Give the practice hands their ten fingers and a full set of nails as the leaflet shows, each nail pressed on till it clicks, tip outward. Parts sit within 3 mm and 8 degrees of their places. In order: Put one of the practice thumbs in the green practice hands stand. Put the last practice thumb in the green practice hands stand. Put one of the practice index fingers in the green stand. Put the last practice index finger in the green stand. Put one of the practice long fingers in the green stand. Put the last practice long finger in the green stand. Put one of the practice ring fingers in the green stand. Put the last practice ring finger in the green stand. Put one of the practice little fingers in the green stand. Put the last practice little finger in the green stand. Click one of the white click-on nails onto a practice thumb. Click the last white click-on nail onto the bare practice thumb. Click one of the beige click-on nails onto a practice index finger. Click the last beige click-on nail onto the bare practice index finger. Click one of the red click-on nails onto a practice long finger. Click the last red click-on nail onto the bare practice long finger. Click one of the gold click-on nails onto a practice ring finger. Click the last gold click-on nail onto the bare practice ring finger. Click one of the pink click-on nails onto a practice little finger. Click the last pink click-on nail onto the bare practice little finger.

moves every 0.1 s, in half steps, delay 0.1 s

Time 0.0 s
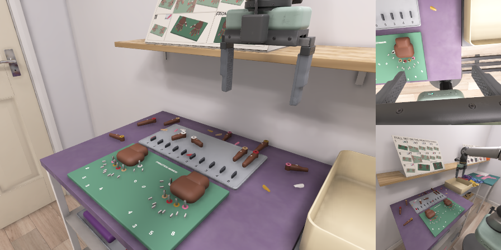C525 R528533342500600500574500433110e472480271

hold
B500503500
B500512500
B500525500
B500537500
B500547500
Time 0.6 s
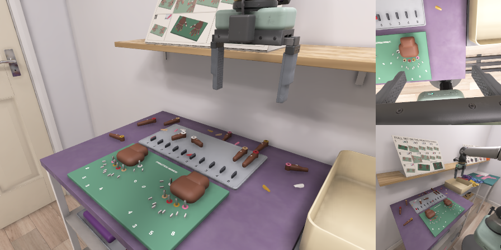C525 R520533349500600500574500433110e465480278

B500554501
B500560501
B500562500
B500563500
B501560501
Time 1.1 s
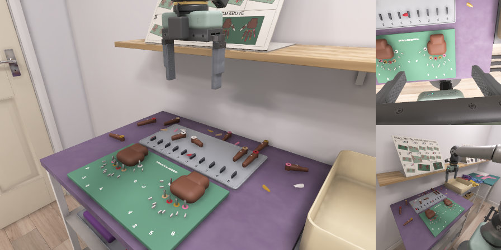C525 R496533371500600500574500433110e440480300

B501555501
B500548500
B500539500
B500529500
B500517500
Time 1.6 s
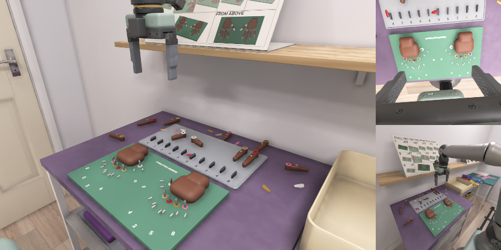C525 R476533389500600500574500433110e422480317

hold
hold
hold
hold
hold
hold
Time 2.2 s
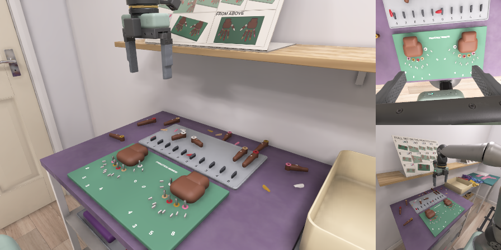C525 R477533389500600500574500433110e421480318

R500506500e500506500
R500520500e500520500
R500536500e500534500
R500546500e500540500
R500550500e500540500
R500544500e500540500
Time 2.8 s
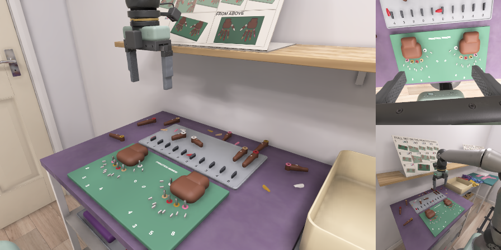C525 R476542389500600500574500433110e421489318

R500540500e500540500
R500538500e500540500
R500536500e500540500
R500526500e500540500
hold
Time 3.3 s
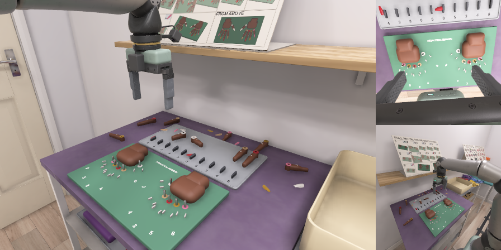C525 R476553389500600500574500433110e421500318

hold
hold
hold
hold
R504498518500502500500
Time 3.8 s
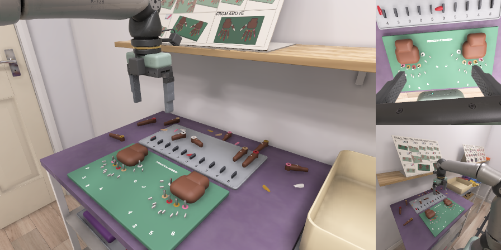C525 R476553389500600500574500433110e421500318

R511502539500506500500
R518536564500510500500
R522572582500512500460
R521596585500512500460
R520604572500512500460
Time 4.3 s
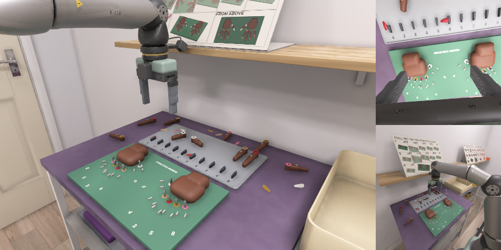C525 R480563405500600500569500427074e430506332

R515614553500508500460
R510620537502506499500
R508598532502506499500
R511572539502506499500
R516550561502508499500
